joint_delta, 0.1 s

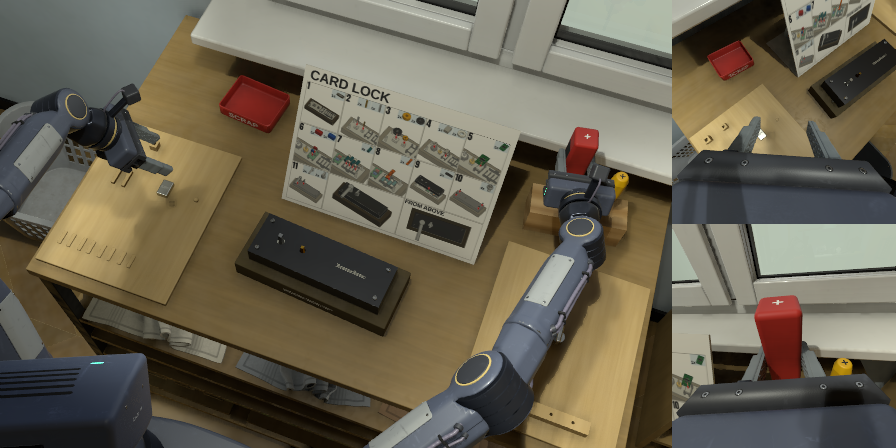R joints 28 56 21 37 27 26 -69, 822 -424 242, 94 17 -30, 18 -98 0, 42. L joints 12 21 -2 82 14 56 -68, 567 289 228, 40 -40 -82, -71 -71 0, 66. Torso joints 422. Base. Camera -81 -298 1413, 46 17 -87, 36 -93 1

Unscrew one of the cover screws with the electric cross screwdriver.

R552419558635520502447490
